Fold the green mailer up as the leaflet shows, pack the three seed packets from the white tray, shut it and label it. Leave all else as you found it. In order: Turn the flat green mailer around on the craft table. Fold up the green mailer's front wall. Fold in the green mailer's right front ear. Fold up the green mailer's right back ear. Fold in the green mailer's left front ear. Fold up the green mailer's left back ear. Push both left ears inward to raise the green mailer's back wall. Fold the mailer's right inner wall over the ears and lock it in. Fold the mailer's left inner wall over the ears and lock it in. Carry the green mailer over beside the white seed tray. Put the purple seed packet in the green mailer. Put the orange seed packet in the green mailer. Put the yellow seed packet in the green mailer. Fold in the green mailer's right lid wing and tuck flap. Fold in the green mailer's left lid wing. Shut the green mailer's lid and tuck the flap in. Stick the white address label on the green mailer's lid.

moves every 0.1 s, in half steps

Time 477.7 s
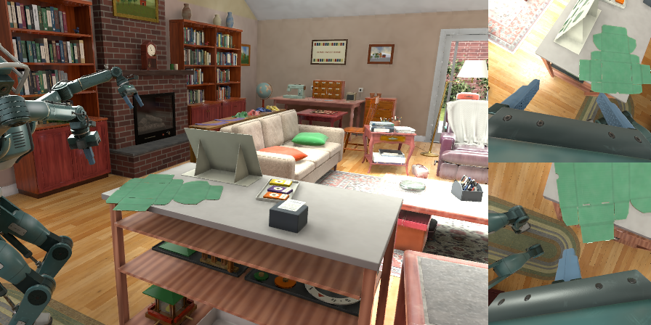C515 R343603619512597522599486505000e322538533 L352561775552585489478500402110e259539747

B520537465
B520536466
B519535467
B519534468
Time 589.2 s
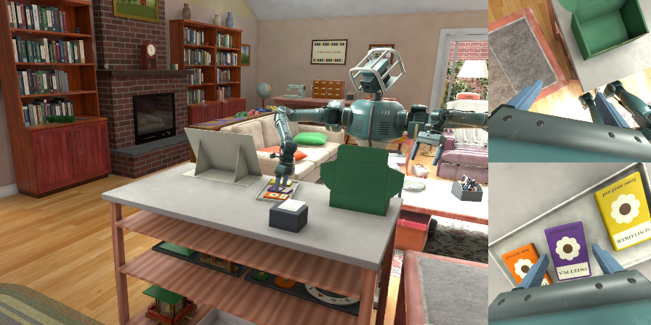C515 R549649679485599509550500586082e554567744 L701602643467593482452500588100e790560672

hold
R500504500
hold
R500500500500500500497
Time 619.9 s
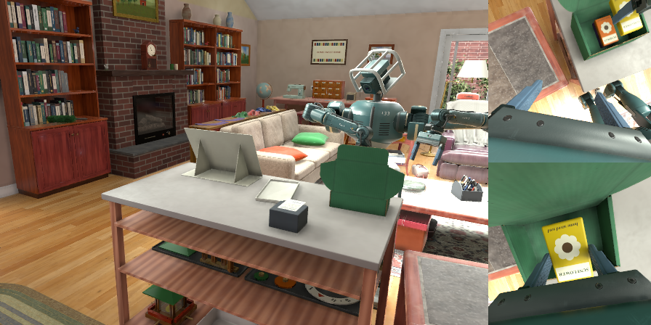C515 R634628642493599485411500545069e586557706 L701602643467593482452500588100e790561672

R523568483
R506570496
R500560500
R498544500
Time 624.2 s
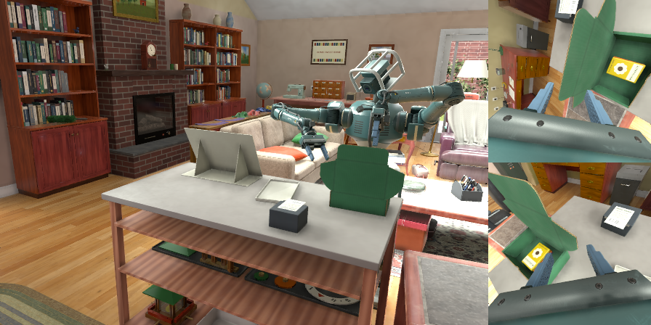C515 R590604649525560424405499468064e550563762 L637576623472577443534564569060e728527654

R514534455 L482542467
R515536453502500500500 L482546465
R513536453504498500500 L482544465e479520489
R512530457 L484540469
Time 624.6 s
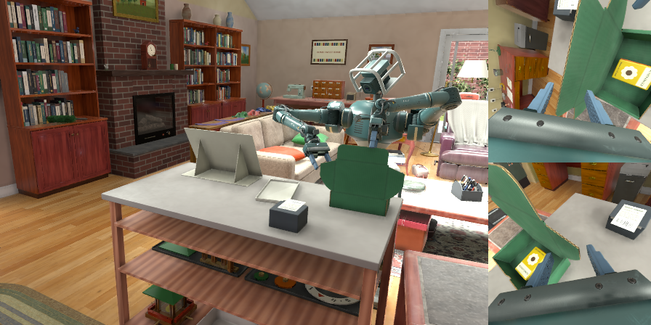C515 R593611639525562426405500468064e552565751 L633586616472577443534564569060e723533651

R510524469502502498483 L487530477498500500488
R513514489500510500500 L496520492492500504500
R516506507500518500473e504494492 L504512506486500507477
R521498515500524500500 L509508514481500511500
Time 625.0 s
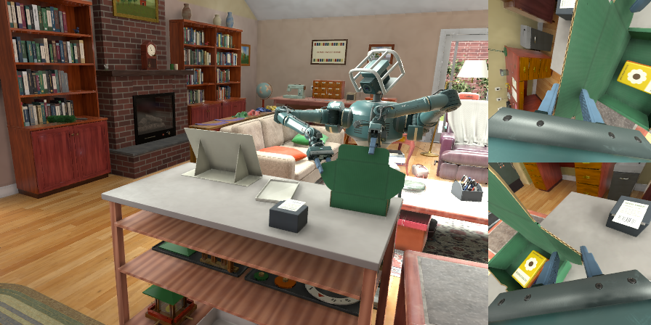C515 R596614637518562424403500477036e553566746 L633590615469572437532570564036e722535650

R523498515500528500476 L507508516475500511481
R527500513500530500500 L507516516473500514500
R527500509500532498476 L505522514473500514490e498506496
R526500505500532498500 L505524512471500516490e492512494
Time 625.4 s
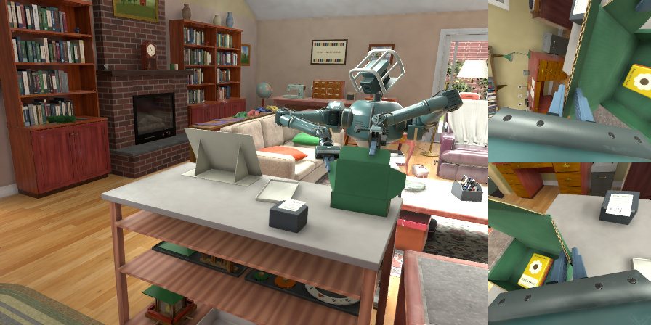C515 R602614640502562422400501498006e554568743 L634592618463554425524584549015e724535650

R520498501500534500500 L505524510469500516481e485520491
R512498501500536500500 L506520506469500516500
R510498499498534498500 L504512504467500516500
R508498500498536498500 L502508502465500516500
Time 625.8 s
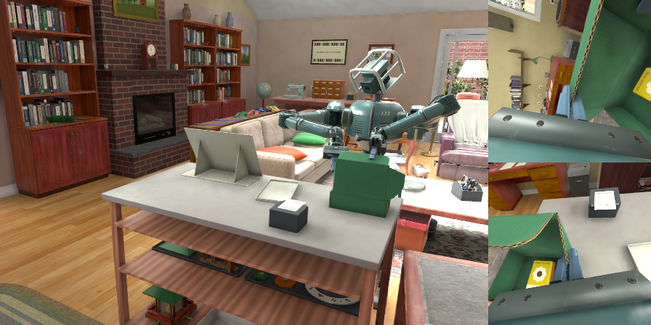C515 R604614640484562423402499520002e559570734 L635595619458534416515594530002e721540648

R506498498500534498500 L500508502465500516500
R502498498500522498500 L502508502467500516500
L500508502467500516500e479558485
Re500492498 L500508502467500516500e483570485
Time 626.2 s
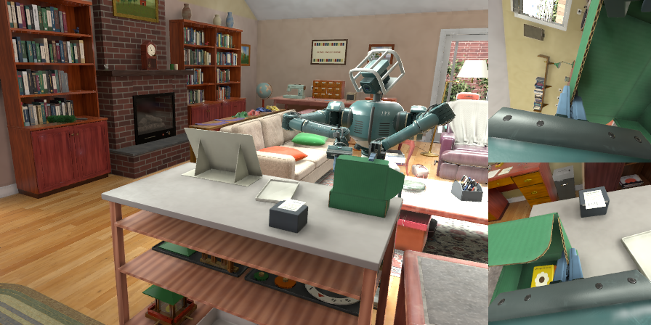C515 R605614640472562427407500536002e562572727 L635597620455503411501600503002e715549645

L502508502467500516500e487572487
L502506502467500516500e487570491
R498500500500502498500 L500506502467500514500e488566495
L500506502478500509500
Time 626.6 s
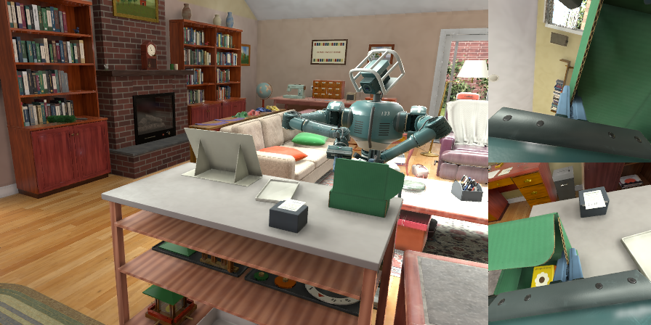C515 R605614640471562427407500536002e562570727 L635598619457480412491598482002e713563643

L502502502494500502510
L502494502512500493500e524496495
L504488502523500487520e538490494
L504484502529500484500e540480496
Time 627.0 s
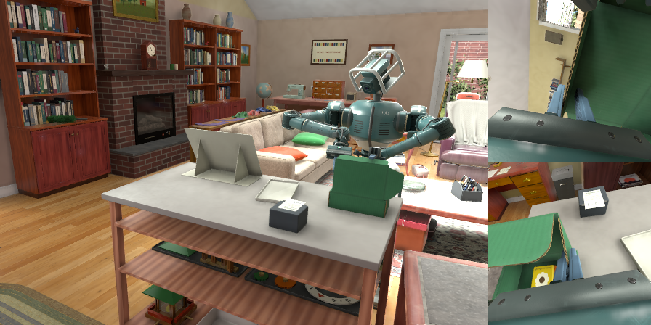C515 R605614640471562427407500536002e563570727 L635596620456489411495599490025e716564643

L502480504533500484517e538468498
L505476510533500484500e532460502
L509474516533500484511e530456504
L511474523533500482500e528456506
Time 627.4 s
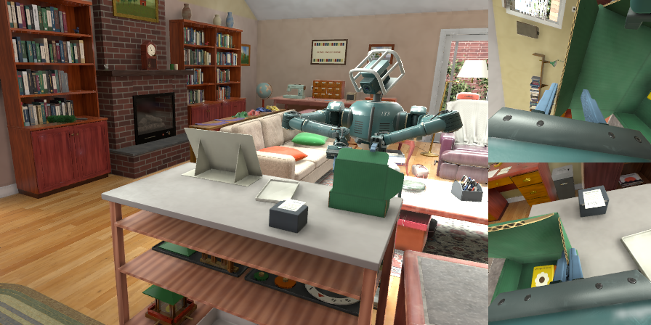C515 R605614640472562427407500536002e562571727 L637591622456516412507599515046e723556643

L514468527533500482506e527454509
L518462535533500484500
L524460537531498486506
L533482522526498497500
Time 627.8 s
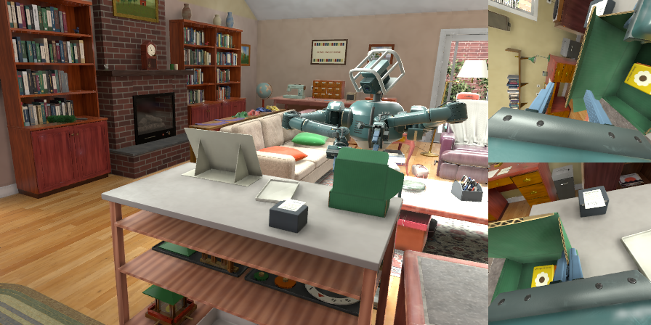C515 R605614640472562427407500536002e562570727 L640584629459538417517592535058e729547645

L540506500522498507504
L549522483525496515500
L555522479529496518500
L553518481531496520500e589526513
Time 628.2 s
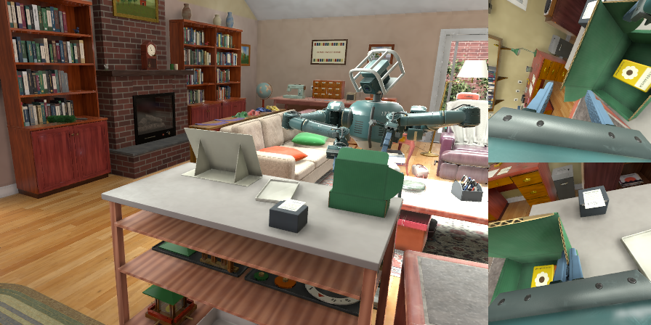C515 R605614640472562427407500536002e562570727 L651587627456551426506584554062e744551645

L547516481531496522500e581520520
L541514482531496522500e575522522
L539514482533496520500e567528522
L539512484533494520500e563526525
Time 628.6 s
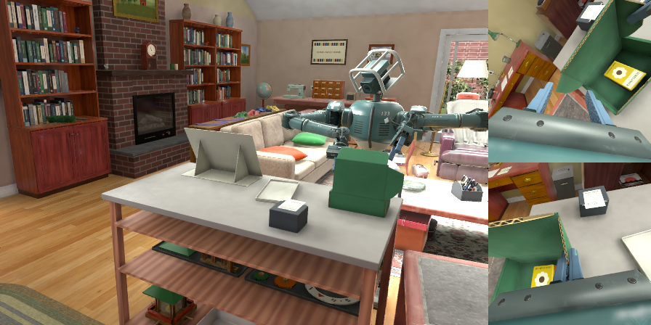C515 R605614640472562427407500536002e562570727 L659590623450559436494571570062e761556649

L537512482531494520500e560522527
L533516482531496520500
L529516480531496520500
L523516479531496520500
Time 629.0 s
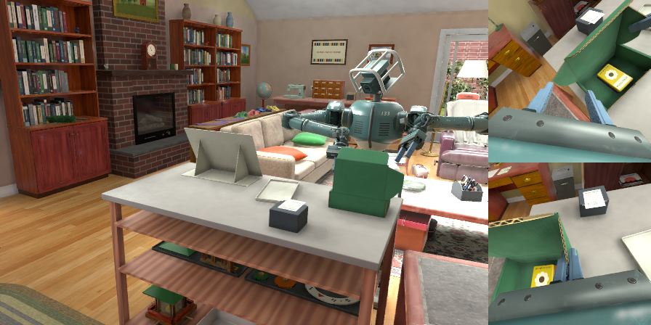C515 R605614640472562427407500536002e562570727 L667593619442564450480548586062e772561655

L517520475533496520500
L511522473533496520500
L504524472531496520500
L496524470531496522500
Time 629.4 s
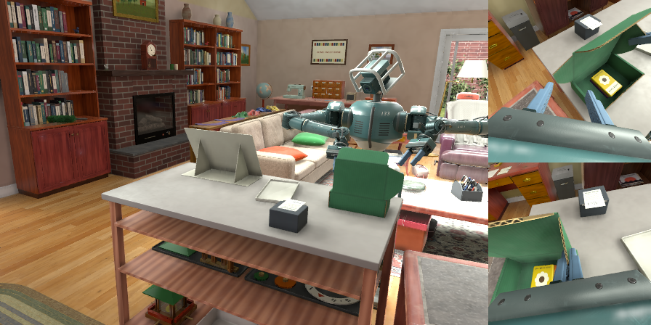C515 R605614640472562427407500536002e562570727 L669598613433565464472522593062e776565657

L492526468531496520500
L490524472527496519500
L491520476523496515500
L495512486515498509500
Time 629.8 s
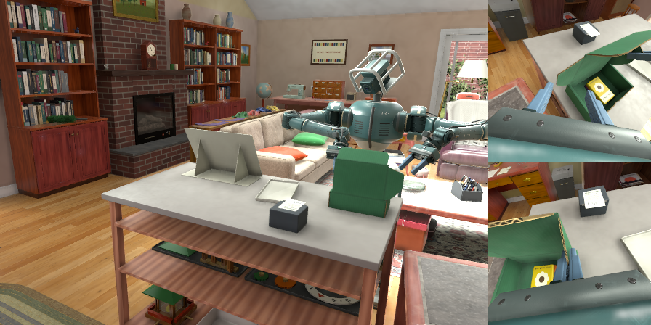C515 R605614640472562427407500536002e562570727 L667602607426562474468500595062e774568656

hold
hold
hold
hold
L490508495
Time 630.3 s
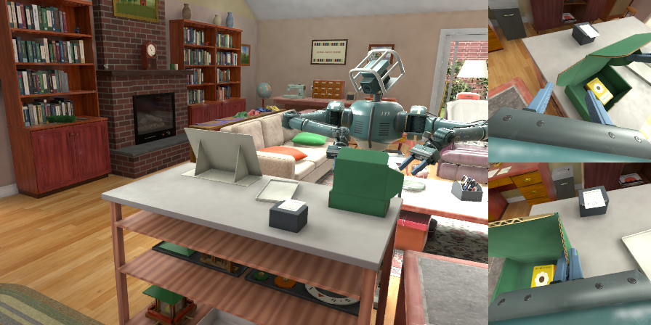C515 R605614640472562427407500536002e562570727 L667602607425562475468499595062e774568656

L475518487498502500500e475498483
L465526482
L461528478498502502500
L459530476496502502500
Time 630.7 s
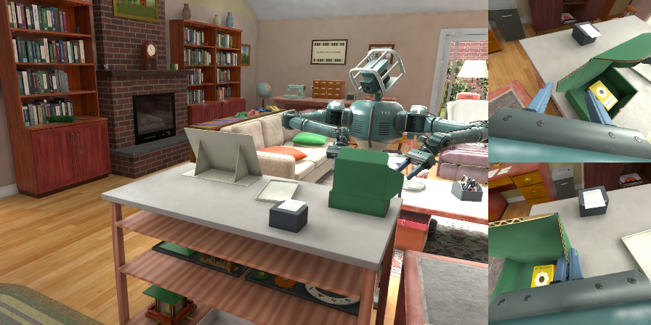C515 R605614640472562427407500536002e562570727 L661607603425561475469500595062e768569652

L459530476
L463526480
L471520486498498500485
L486510501498490500500
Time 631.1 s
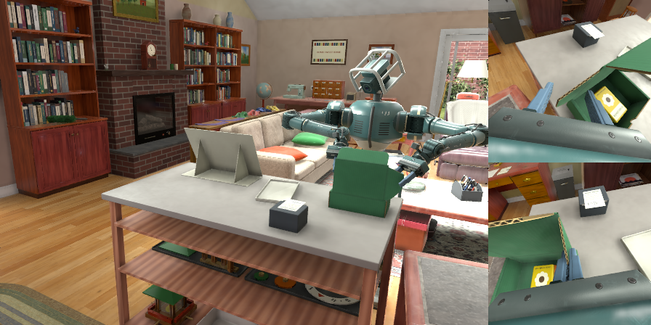C515 R605614640472562427407500536002e562570727 L653613599424560474469502595057e760572648

L499504514500482500475
L503500522500474500500e508480504
L499500526500472502477e504486502
L496500528500470502500
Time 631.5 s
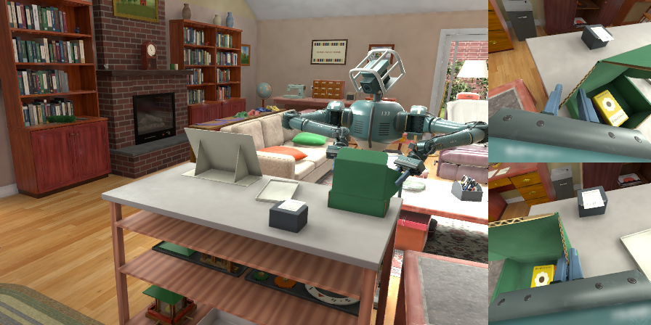C515 R604614640471562427407500537002e562570727 L653613603429560462454502589024e761569648

L493498526500468502475
L491498525500466502500
L489498519500466502500
L491498513500464502500
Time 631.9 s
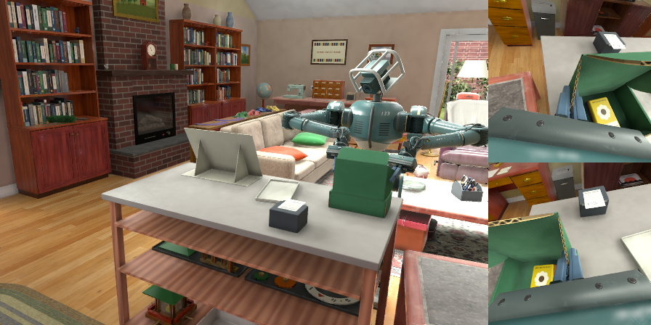C515 R605614640471562427407500537002e562570727 L651614608440560447434501575002e758572647

L490498509500464502500
L492498506500464502500
R502500500500500500500 L492498506500466502500
R506500498500510500500 L492498506500470502500e457502488
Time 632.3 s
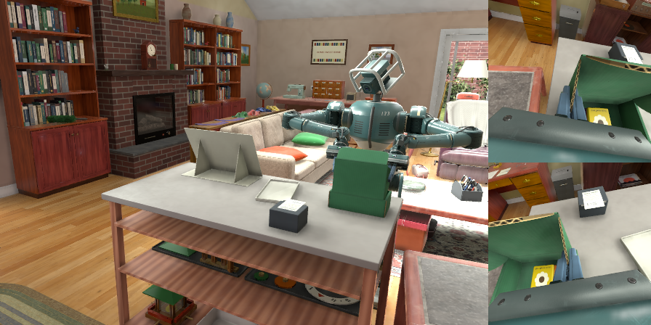C515 R605613640471562427407500537002e562570727 L650613609456559433417501555002e749574644

R510502497498520500500 L492498506500474502500e457498490
R514504499494524500500 L494500508494476504500e462502492
R514506503490522505500 L497502510490478507500e466514496
R514508507484514507500 L501504514484486509500e480522499
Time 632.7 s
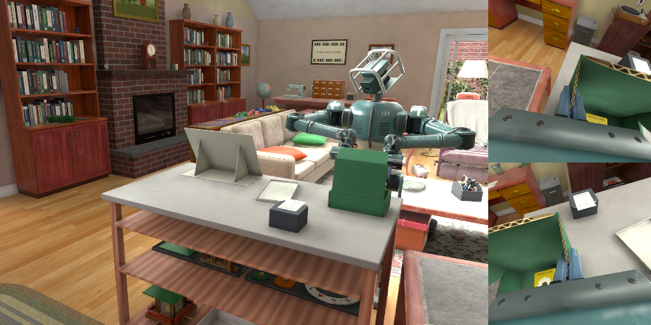C515 R606614640458558431415501552002e568572720 L649614611468556423407499538002e740576642

R513512511481506511500 L503506516479494511500e496520500
R513518517477502513500 L505512520475498513500
R513516519475500515500 L507510520473500514500
R513520519473498516500 L507512522471502514500
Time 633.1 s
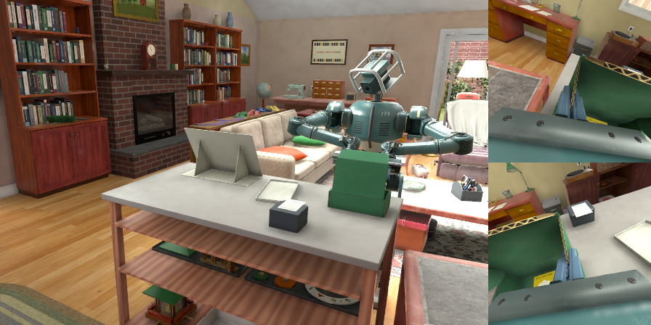C515 R608616643451544425417503555002e570577719 L651615614467541415406496534002e740581643

R513522517471498518500 L507514520469502514500
R513524517473498517500e515530489 L507516520471502514500
R513524515473498516500e521526485 L507518520471502514500
R513522513475498513500 L505516518473502512500
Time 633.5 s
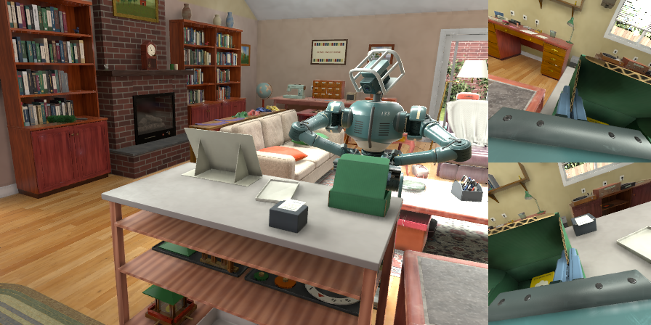C515 R610620647448518417416506554002e572583717 L653619618464515408407493536002e740589644

R511520511479498513500 L503516514477502511500
R509516510485498511500 L501512510482502509500
R508514506488498507500 L500510508486502505516
R506510502494498504500 L502506504492508502500e506496500
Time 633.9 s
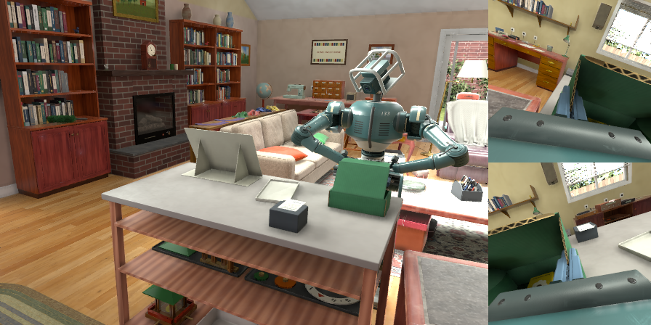C515 R611623648447503415416507553002e575588715 L654621620463500407407492537008e739595646

L506504498496514500518
L512500499500516498500
L516502507500516498500
L523502525500510500500
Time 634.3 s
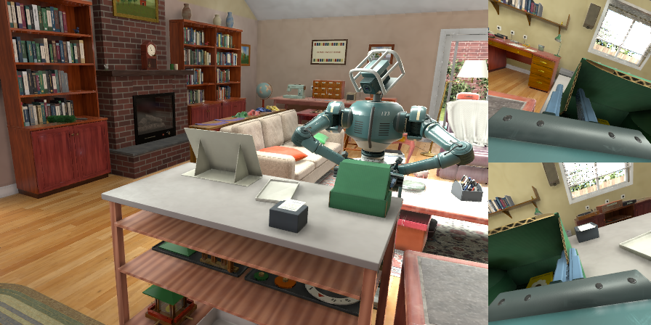C515 R612624648448503415415506552002e576589715 L656621621453499412412492547026e746591646

L528502545
L533502560e516510507
L538500564500500498508e516508507
L534494540501506490500
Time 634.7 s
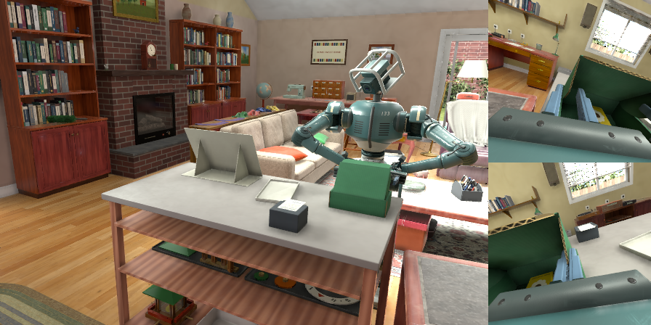C515 R611624648448503415415506552002e576589715 L663622632451499413413492549032e750593648

L529486512503512482500
L526480499505518474500
L528480496506520470500
L530478496506520468500
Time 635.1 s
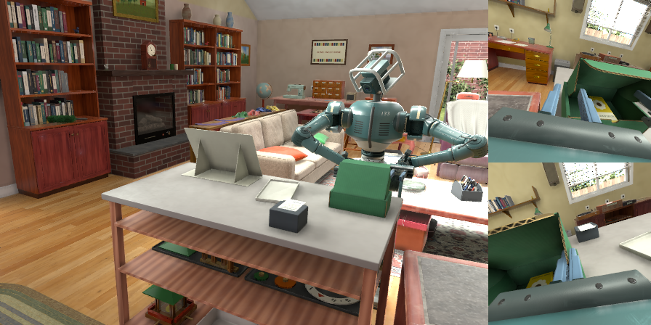C515 R611624648448503415415506552002e576589715 L669618634442511419419506558034e764583651

L526476497506520468500
L518474497506522468500
L512474495506522468524
L508474494506520468500
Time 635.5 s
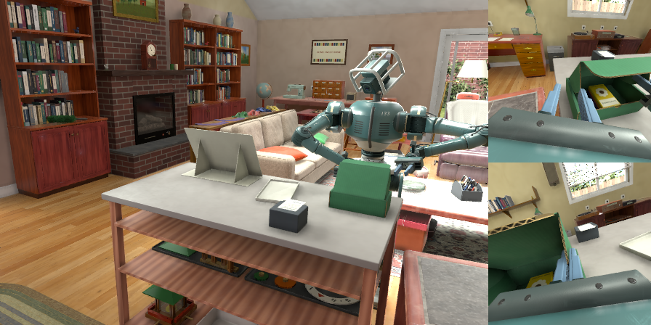C515 R611624648448503415415506552002e576589715 L673613633435529430432521571035e778572659

L504474494506520470500
L500474494506522470500
L498474492506522468500
L494472492508520466500
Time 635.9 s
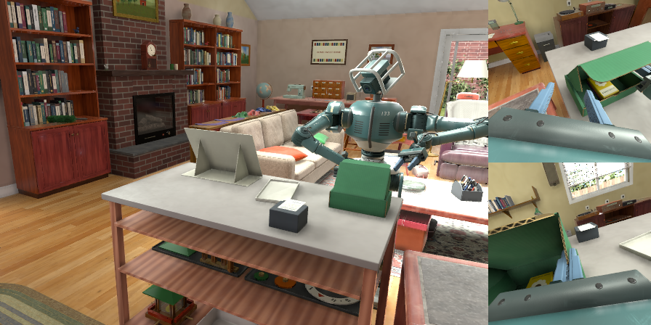C515 R611624649448503415415506552002e576589715 L673607632434547442450531581058e783564663

L492472492508520468500
L490474495506522468500
L490474495506522468500
L486474497508522468500e463448486
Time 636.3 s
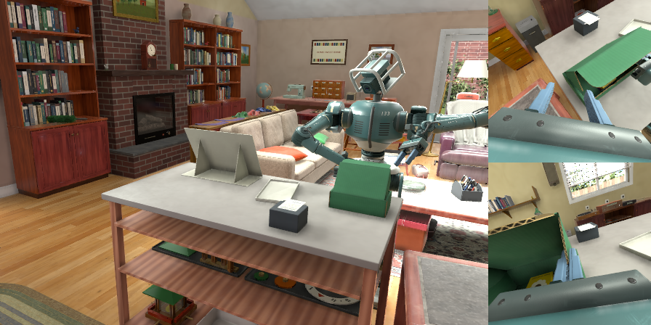C515 R612624649448503415415506552002e576589715 L671600630438564454472536589058e778552662

L482476497508520468500e455450482
L478478499506520468500
L476482501506522468500
L472486504506522468500
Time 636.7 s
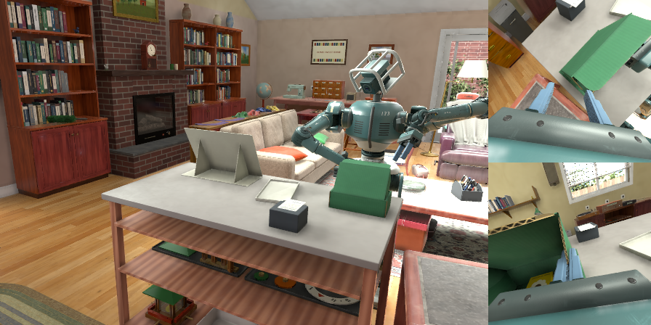C515 R612624648448503415415506552002e576589715 L667596630448578465491537593058e768542658

L466488506506522468500
L458494510506520468500
L455500514506520470500
L447504519506520470500
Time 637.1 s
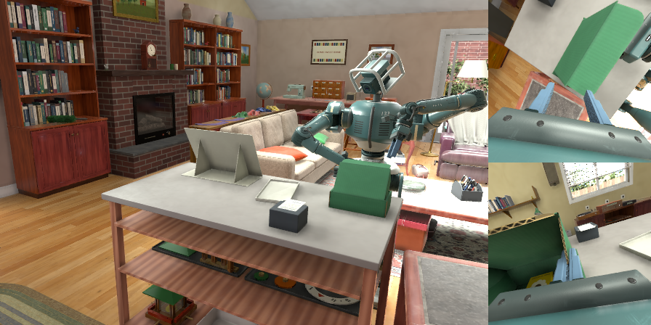C515 R612624649448503415415506552002e576589715 L659594631463590475514532594058e751534654

L443508521506522470500e393476488
L439512521506522468500e390482494
L441510521506520470500e390492498
L447510519505518474500e402502501
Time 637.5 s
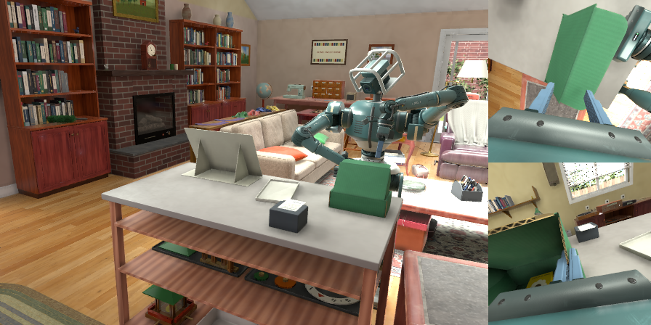C515 R612624648448503415415506552002e576589715 L646596636485598485538520591058e727531652

L457508516503514480500e420502506
L474504509503508488500e454504504
L492500502
hold
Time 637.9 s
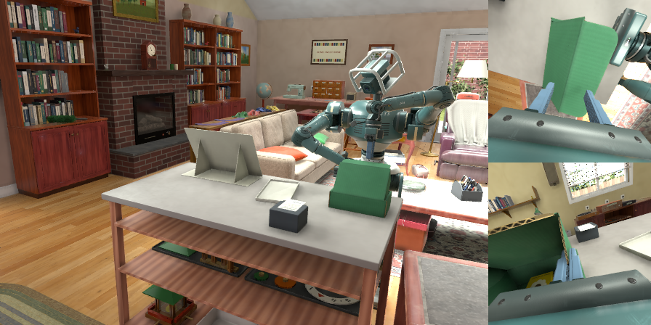C515 R611624649448503415415506552002e576589715 L639597639494599488546513588058e716531653

hold
L500512498498502500500
L502524496
L504530494500502500500
